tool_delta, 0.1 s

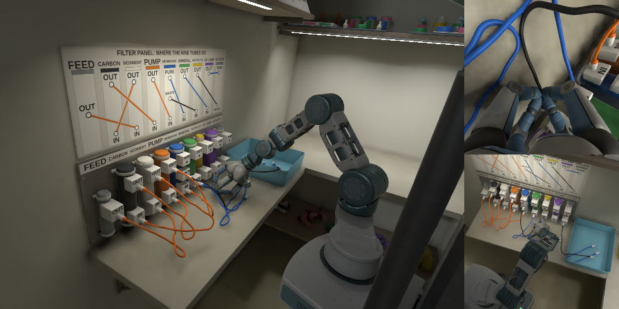R -17 583 973, -70 72 -3, -65 -61 46, 4, tips 0 -12 154, 12 0 154, 0 11 155, -10 0 155. Base. Camera 1472, 3 40 92, 100 -8 0

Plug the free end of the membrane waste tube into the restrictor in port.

R500500500500500500496t500531477i457500460m500455456r543500458 B500500500
